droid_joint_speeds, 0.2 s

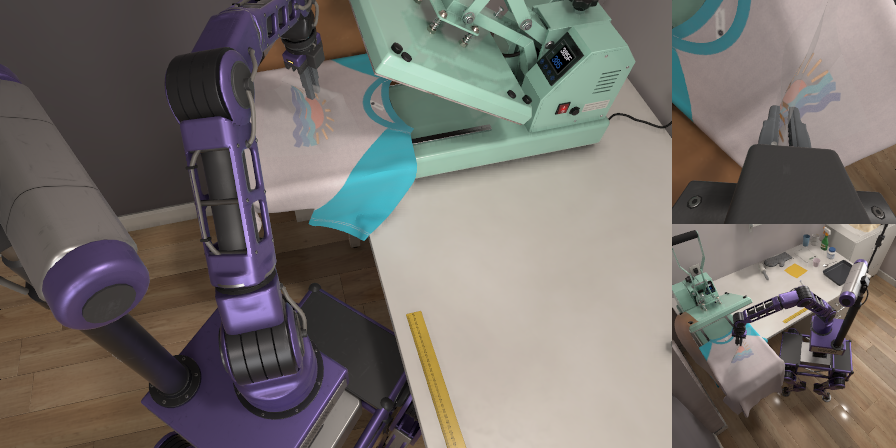R joints -46 36 -24 79 12 61 111, 541 283 238, 13 -1 -99, -99 -1 -13, 9. Torso joints 68. Camera -109 -265 1033, 42 33 -85, 55 -83 -6

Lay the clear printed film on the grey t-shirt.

[-0.20, -0.38, -0.03, 0.22, -0.10, 0.26, 0.14, 0.88, 0.000]
